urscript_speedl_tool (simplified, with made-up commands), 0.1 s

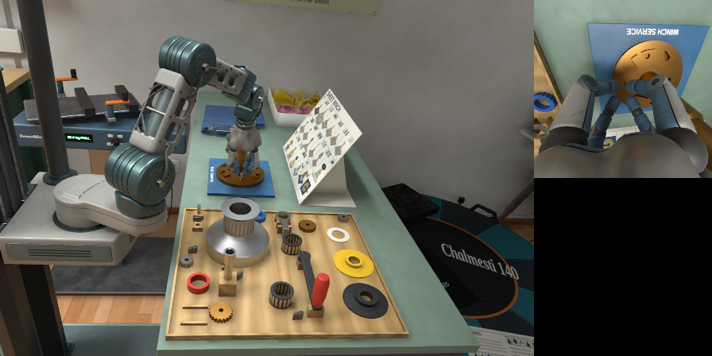R -18 626 1138, -1 99 15, 64 -11 76, 22, tips 0 -20 157, 21 0 157, 0 20 157, -21 0 157. Base. Camera 1550, 5 50 87, 99 -10 0

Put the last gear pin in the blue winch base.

speedl(in_tool([-0.028, -0.195, -0.070, 0.36, -0.33, 0.00]), a=5)
rq_move(220)
set_thumb([0.000, 0.000, 0.000])
set_index([0.000, 0.000, 0.000])
set_middle([0.000, 0.000, 0.000])
set_ring([0.000, 0.000, 0.000])
set_base([0.000, 0.000, 0.00])
